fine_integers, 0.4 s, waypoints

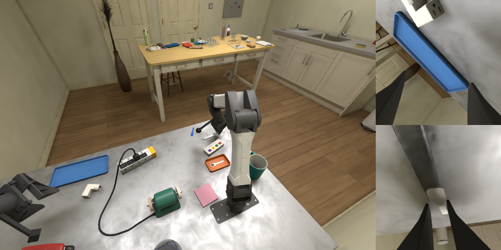R 436 -448 15, 5 -48 -88, 100 9 1, 21. L 306 334 105, 65 -30 -69, -19 82 -54, 75. Camera -83 -33 652, 68 -29 -67, -39 -92 0
43553,-44849,1477,18383,20152,-4640,2084,30617,33371,10503,-4979,23767,-6174,7500

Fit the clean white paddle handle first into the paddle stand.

42305,-44840,2782,15919,22587,-5328,2354,30619,33368,10505,-4977,23767,-6174,7500
